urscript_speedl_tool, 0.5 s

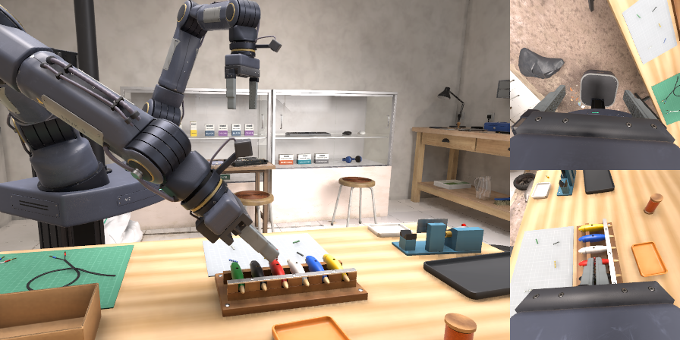R 23 218 498, 69 71 14, 20 0 -98, 3. L -32 -7 916, 0 100 0, -43 0 -90, 110. Camera 284, 0 18 98, 100 -1 0

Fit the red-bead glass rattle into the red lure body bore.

speedl(in_tool([-0.007, -0.002, 0.010, 0.00, 0.00, 0.00]), a=5) # right
rq_move(244) # right
speedl(in_tool([0.000, 0.000, 0.000, 0.00, 0.00, 0.00]), a=5) # left
rq_move(0) # left
